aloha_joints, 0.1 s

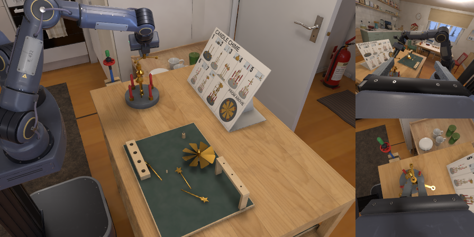R joints -51 56 -61 73 -119 -72 -92, 565 11 257, 11 55 -83, 98 -19 1, 14. L joints -41 -33 -68 101 37 93 92, 286 294 459, 35 -93 -9, -92 -36 13, 110. Torso joints 577. Base. Camera 260 -1010 827, 30 68 -66, 91 -42 -1
[-0.718, -0.572, -1.189, 1.755, 0.653, 1.624, 1.601, 1.00, -0.892, 0.980, -1.060, 1.270, -2.069, -1.264, -1.598, 0.12, 0.577, 0.000, 0.000, 0.000]

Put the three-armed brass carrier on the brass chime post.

[-0.721, -0.569, -1.188, 1.756, 0.653, 1.624, 1.600, 1.00, -0.889, 0.991, -1.007, 1.195, -2.101, -1.355, -1.647, 0.10, 0.576, 0.000, 0.000, 0.000]
